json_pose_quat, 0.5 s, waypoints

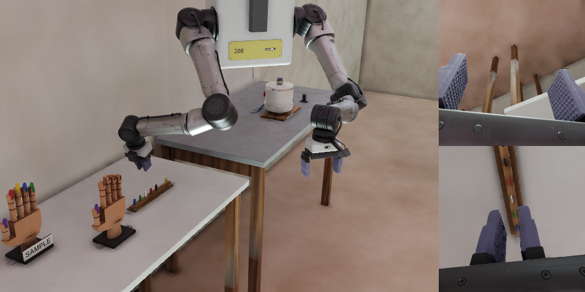R 146 -443 937, -25 25 -94, 70 71 1, 18. L 576 53 1051, 0 0 -100, 0 -100 0, 94. Camera 1875 -636 1719, -89 25 -38, 27 96 0
{"right": {"position": [0.146, -0.443, 0.937], "rotation": [0.164, -0.373, -0.910, -0.070], "gripper": 0.018}, "left": {"position": [0.576, 0.053, 1.051], "rotation": [0.000, -1.000, 0.000, 0.000], "gripper": 0.094}}

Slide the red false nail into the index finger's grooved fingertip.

{"right": {"position": [0.114, -0.422, 0.856], "rotation": [0.173, -0.373, -0.909, -0.073]}, "left": {"rotation": [0.000, -1.000, -0.001, 0.000]}}
